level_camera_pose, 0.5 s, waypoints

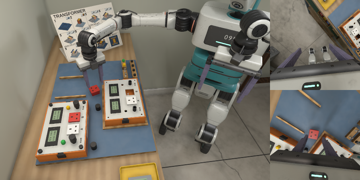R -188 680 707, 1 100 1, 83 -1 55, 65. L 327 477 464, 0 100 0, -90 0 45, 128. Base. Camera 771, 3 72 70, 100 -4 0
R453670427501600501583499555065 L582619366500600500410500545128 B500500500

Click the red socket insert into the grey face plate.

R451675427500600500586500552065
